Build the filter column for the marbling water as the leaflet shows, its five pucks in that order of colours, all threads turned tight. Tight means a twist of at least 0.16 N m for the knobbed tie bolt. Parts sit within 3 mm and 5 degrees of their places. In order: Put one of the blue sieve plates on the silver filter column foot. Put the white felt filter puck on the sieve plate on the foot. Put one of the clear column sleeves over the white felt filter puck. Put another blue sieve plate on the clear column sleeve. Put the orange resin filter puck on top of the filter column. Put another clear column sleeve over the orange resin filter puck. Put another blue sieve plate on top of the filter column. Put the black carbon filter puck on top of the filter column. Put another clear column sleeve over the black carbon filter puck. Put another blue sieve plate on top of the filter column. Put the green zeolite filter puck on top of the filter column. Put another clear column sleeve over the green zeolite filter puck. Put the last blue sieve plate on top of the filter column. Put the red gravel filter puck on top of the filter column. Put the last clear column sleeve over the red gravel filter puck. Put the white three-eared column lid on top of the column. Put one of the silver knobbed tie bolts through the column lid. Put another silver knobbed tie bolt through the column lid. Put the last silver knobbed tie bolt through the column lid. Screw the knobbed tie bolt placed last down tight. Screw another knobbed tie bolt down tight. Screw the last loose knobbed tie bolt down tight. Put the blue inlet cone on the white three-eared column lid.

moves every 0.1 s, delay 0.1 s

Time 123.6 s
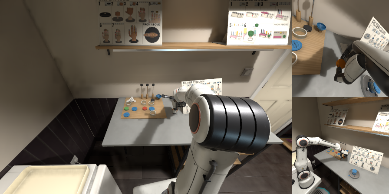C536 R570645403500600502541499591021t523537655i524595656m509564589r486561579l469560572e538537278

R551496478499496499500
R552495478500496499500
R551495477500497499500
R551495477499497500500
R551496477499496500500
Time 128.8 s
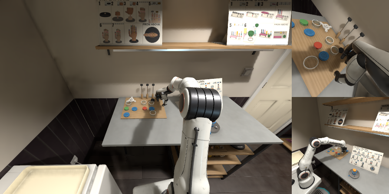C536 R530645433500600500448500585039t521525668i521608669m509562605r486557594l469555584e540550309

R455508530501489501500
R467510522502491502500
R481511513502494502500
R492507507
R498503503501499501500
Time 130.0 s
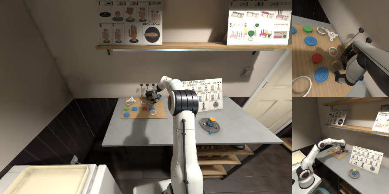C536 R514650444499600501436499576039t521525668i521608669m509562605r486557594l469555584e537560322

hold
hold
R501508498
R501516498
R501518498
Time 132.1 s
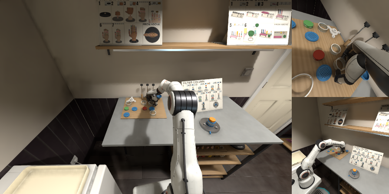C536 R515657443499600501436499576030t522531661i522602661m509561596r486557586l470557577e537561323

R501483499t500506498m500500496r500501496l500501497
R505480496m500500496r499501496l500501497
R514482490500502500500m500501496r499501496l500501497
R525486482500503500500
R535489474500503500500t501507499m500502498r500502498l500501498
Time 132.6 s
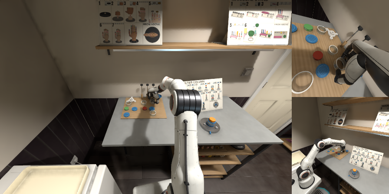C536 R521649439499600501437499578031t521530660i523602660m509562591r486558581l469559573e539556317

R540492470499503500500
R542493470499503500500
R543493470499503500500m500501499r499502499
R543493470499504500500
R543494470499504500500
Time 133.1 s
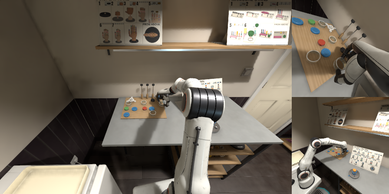C536 R543645424499600502443498582031t521530660i523602660m509564589r485561579l469560572e544547303

R543494471498503500500
R544494471498503499500
R544494472499503499500
R544494472499503500500
R544495473498503500500
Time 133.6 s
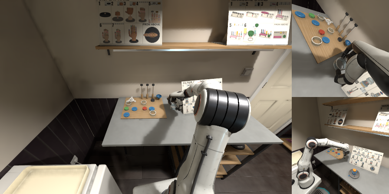C536 R566642409499600502448497585032t522530661i523602660m509564589r485561579l469560572e549543294

R546495473498504499500
R545494474499504499500
R546494475499503500500
R546494475499503500500
R547495476499503499500
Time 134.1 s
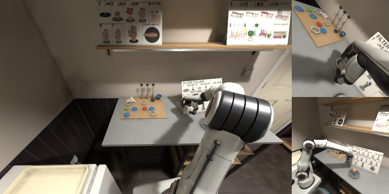C536 R591639395499600502454497589032t522530661i523602660m509564589r485561579l469560572e554542288

R546493477499503499500
R547494477498504500500
R547494478498504500500
R547496478499503499500
R545497479499503499500
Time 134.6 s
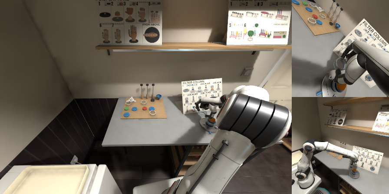C536 R616636383499600502460498591032t522530661i523602660m509564589r485561579l469560572e562544287

R538501482499503499500
R526504488
R514505493500501500500
R506503497
hold
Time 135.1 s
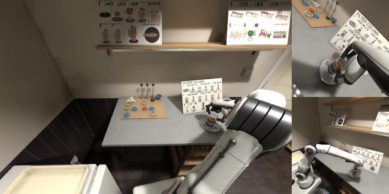C536 R629638377498600502463498593032t522530661i523602660m509564589r485561579l469560572e568547287

hold
R499499499499500499500
hold
hold
R499507500
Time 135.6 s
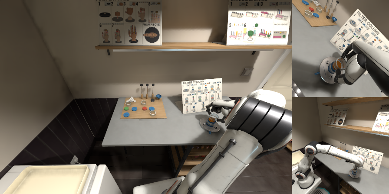C536 R629638377499600501463499593032t522530661i523602660m509564589r485561579l469560572e568547287

R500514500
R499517500
R499513500
R499508500
R499504499
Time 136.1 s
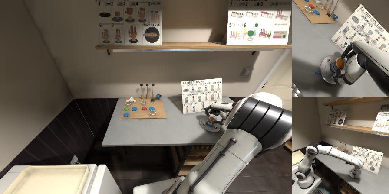C536 R629646377499600500463499593032t522530661i523602660m509564589r485561579l469560572e570548289

hold
hold
hold
R499499499t501503499i500497499
Rt501500500i500499500
R499498500t499499502i500501502
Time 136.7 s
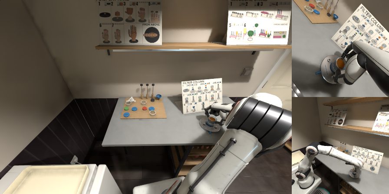C536 R629646377499600501463499593033t522529661i522603660m509564589r485561579l469560572e569548289

R499497500t498499504i499501504
R499494499t498500504i499502505
R499490499t497499505i500502505
R500484499t500499503i500501503
R498481500t502498501i500501501m500499505r500499502l500499502
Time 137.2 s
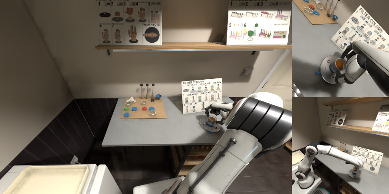C536 R629642377499600501463499593036t519527667i522606667m509564589r485561579l469560572e569548288

R489482503501501500500m500499508r500497509l501497508
R476485506i500501500m500499508r501498506l500498505
R460490510500501500500t500499499i500501500m500500508r501496506l501498507
R448495514500502500500m500499507r500498505l501499506
R442499516m500499506r500498504l501499505
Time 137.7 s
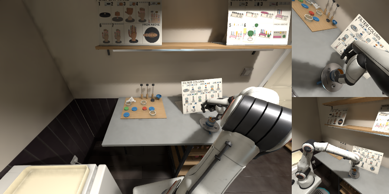C536 R611636383499600501465499594038t521526666i522607667m509562603r486556590l469556583e558543284

R442500515500501500500m500499504r500500503
R442500515501502500500m500500502r500501502l501500501
R443500515
R441501516501501500500r500501502
R443502516501501501500
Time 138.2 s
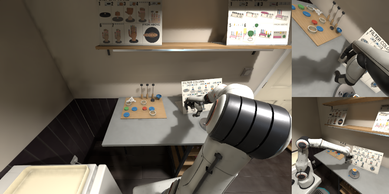C536 R583636391500600501468499595038t521526666i522607667m509562605r486557593l470556584e545538279

R442502516501502501500
R443502516
R442503517501501500500
R442503517501501501500
R442503517501501501500
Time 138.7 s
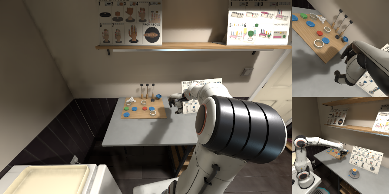C536 R551638400500600501471499596038t521526666i522607667m509562605r486557594l470556584e538537277

R443503516502502501500
R442504517
R444503516501501501500
R443503517501501501500
R443503517
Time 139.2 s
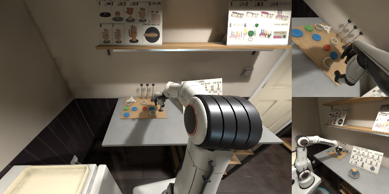C536 R521641410500600501473499596038t521526666i522607667m509562605r486557594l470556584e534538282

R442503517501502501500
R442502518
R443502517502501501500
R444503517502501501500
R446504516501502501500
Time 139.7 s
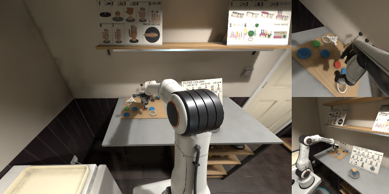C536 R487643420499600501477498597038t521526666i522607667m509562605r486557594l470556584e526542293

R451505515
R463505511501501500500
R477506507
R490503503
R497501501
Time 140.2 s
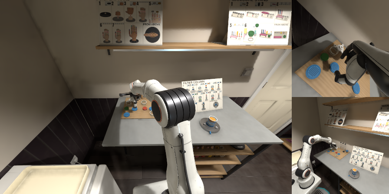C536 R472646425500600502478498598038t521526666i522607667m509562605r486557594l470556584e519547301

R501499500501500501500
hold
hold
hold
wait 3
R502499499
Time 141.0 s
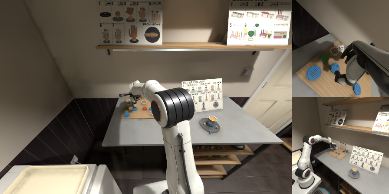C536 R472646425499600502478498598038t521526666i522607667m509562605r486557594l470556584e519547301

hold
hold
hold
R501503499t501503496i500499498
R501507499t500504499i500497499m500500499r500500499l500500499
R502510499t500501497i500498496m500500501r499500500l500499500
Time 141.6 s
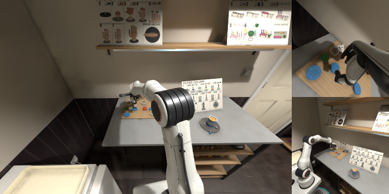C536 R472647425499600502478498598034t522528664i522605666m509562605r486557594l470556584e519547302

R502509499t500501500i500499500m499500500
R501508499t500504499i500497500m500500497r500501498l500500498
R501508499t501500500i500500499m500500499r500501500l500501500
R501509499t500502499i500497498m501500499r500500499l500500499
R501508499t500504499i501495498m500500496r500500496l501501497
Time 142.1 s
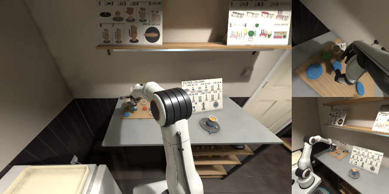C536 R472653425499600502478498598031t522530663i522603664m509562604r486557593l469556584e519548303

R501509499t500499497i500501498m500500502r500500501l501500501
R501509499t500499500i500501500m500500502r500500502
R501509499t500502499i500499499m500500499r500500499l500500499
R501508499t500498499i500502499m500500501r500500501l500500501
R500507499
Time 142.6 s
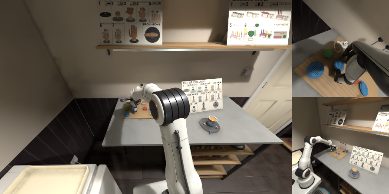C536 R473658425500600502478498598028t522532661i523601662m509562603r486557592l470556582e518549305

R500505500
R501504499
R501502499
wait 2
Rt501505495i501495495
hold
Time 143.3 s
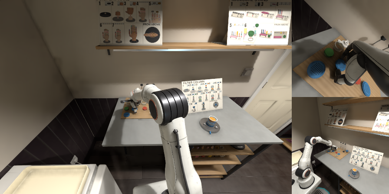C536 R472660425500600502478498598032t522529659i522604661m509562605r486557594l470556585e517550306

Rt501504496
Rt500501502i500498501m500500499r500500499l500500499
Rt499502503i500497501m500500496r500500496l500500497
Rt500504500i501496499m500500495l501500496
Rt500505498i501495497m500500495r500500496l501501496
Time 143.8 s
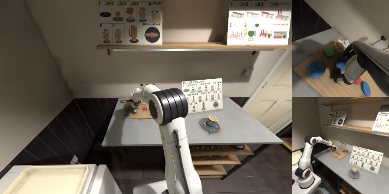C536 R472660425499600502478498598028t522532658i523601658m509562602r486557591l470556582e518549306

Rm500500495r500500496l501501496
R501497499t501506498i501494498m500500496r500500496
R501494499t501507498i501493498m500500496r500501496l500501497
R501488500t501508498m500501496r500501497l500501497
R501483500i501492497r500501497
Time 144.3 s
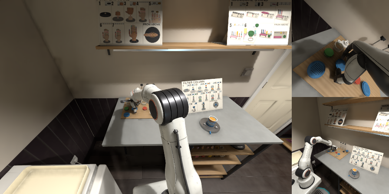C536 R472659425500600502478498598028t523532657i523601657m509562595r486558585l470557577e518549305

R507480497t500509497m500501497r499501497l500501498
R519482493
R533486490t500511497i501490497m500501498r500502498l500501498
R545490487
R550494484m500500498r500502498
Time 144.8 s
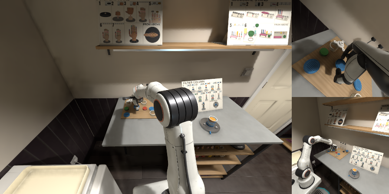C536 R485650421499600503478497598029t523532657i523601657m509564591r486560581l469559573e524544297

R554495483
R553495484
R552496484
R552496484
R553495484
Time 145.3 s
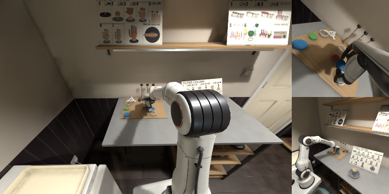C536 R510648413499600503478497597029t523532657i523601657m509563589r486561580l469559573e532539287

R554495483
R552495483
R553495483
R552495484
R552496484
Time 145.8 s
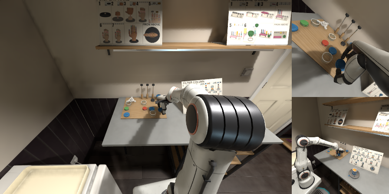C536 R538646405498600503478496597029t523532657i523601657m509563589r486561580l469559573e537538279

R553495484
R552495484
R553495483
R553495483
R552495484
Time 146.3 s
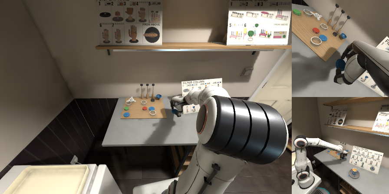C536 R569643395499600504478496597029t523532657i523601657m509563589r486561580l469559573e541538277

R551494484
R552493484
R552494484
R552494484
R551494484
